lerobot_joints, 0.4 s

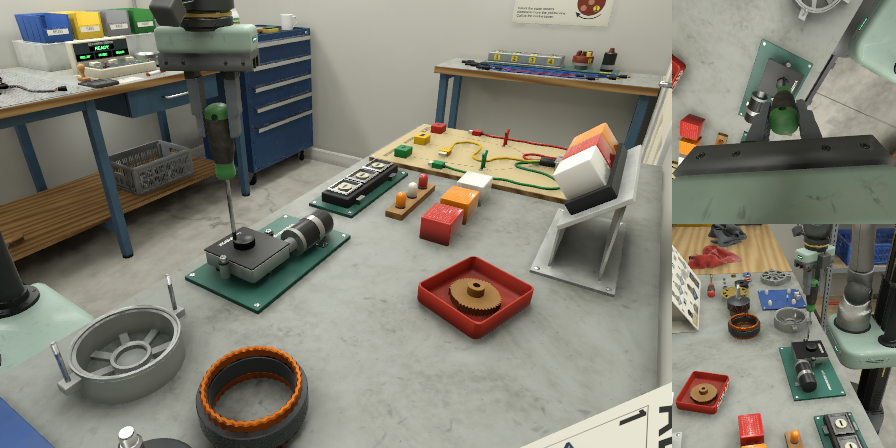R joints -49 8 0 82 0 90 -72, 334 340 245, 0 0 -100, -86 -51 0, 31. Torso joints 365. Base. Camera 784 -44 415, -50 72 -48, 82 57 0
{"j1.pos": -48.9, "j2.pos": 7.9, "j3.pos": 0.3, "j4.pos": 81.9, "j5.pos": 0.1, "j6.pos": 90.1, "j7.pos": -71.7, "grip.pos": 28, "t1.pos": 364.9, "forward.pos": 0.0, "left.pos": 0.0, "turn_left.pos": 0.0}

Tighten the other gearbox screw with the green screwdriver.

{"j1.pos": -44.1, "j2.pos": 5.5, "j3.pos": 3.6, "j4.pos": 85.7, "j5.pos": -0.5, "j6.pos": 88.7, "j7.pos": -122.8, "grip.pos": 20, "t1.pos": 365.0, "forward.pos": 0.0, "left.pos": 0.2, "turn_left.pos": 0.0}
